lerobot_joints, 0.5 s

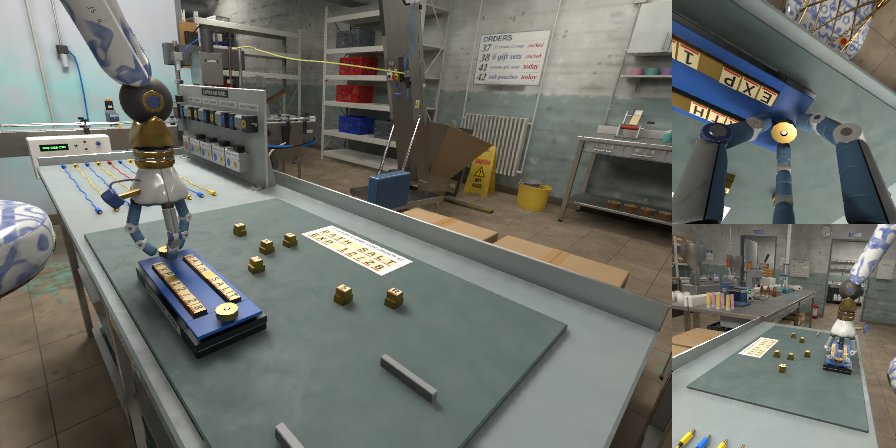R joints 27 25 14 133 -15 23 -90, 382 -81 64, 0 0 -100, -1 100 0, 34, tips 0 -25 146, 22 12 147, -22 12 147. Torso joints 588. Base. Camera 223 -724 346, 61 71 -35, 76 -64 4
{"j1.pos": 27.0, "j2.pos": 25.1, "j3.pos": 14.4, "j4.pos": 132.9, "j5.pos": -15.4, "j6.pos": 23.4, "j7.pos": -90.4, "grip.pos": 24, "thumb_x.pos": 0.0, "thumb_y.pos": -25.1, "thumb_z.pos": 146.5, "index_x.pos": 21.9, "index_y.pos": 12.3, "index_z.pos": 146.8, "middle_x.pos": -22.0, "middle_y.pos": 12.3, "middle_z.pos": 146.5, "t1.pos": 587.7, "forward.pos": 0.0, "left.pos": 0.0, "turn_left.pos": 0.0}

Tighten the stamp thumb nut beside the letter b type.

{"j1.pos": 41.6, "j2.pos": 28.3, "j3.pos": 30.8, "j4.pos": 133.0, "j5.pos": -33.7, "j6.pos": 26.0, "j7.pos": -139.3, "grip.pos": 18, "thumb_x.pos": 0.0, "thumb_y.pos": -17.1, "thumb_z.pos": 146.4, "index_x.pos": 16.9, "index_y.pos": 10.3, "index_z.pos": 146.8, "middle_x.pos": -18.0, "middle_y.pos": 10.4, "middle_z.pos": 146.5, "t1.pos": 587.7, "forward.pos": 0.1, "left.pos": 0.0, "turn_left.pos": 0.0}
